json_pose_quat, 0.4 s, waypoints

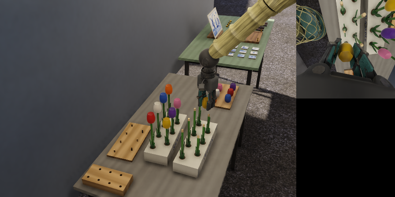R 659 -146 272, 0 -1 -100, 90 -44 0, 36. Base. Camera 460 1028 1043, 33 -78 -53, -93 -36 -5
{"arm": {"position": [0.659, -0.146, 0.272], "rotation": [0.002, 0.848, 0.529, -0.003], "gripper": 0.036}, "base": [0.000, 0.000, 0.000]}

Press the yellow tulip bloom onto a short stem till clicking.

{"arm": {"position": [0.657, -0.054, 0.255], "rotation": [-0.002, 0.848, 0.529, -0.001], "gripper": 0.026}}
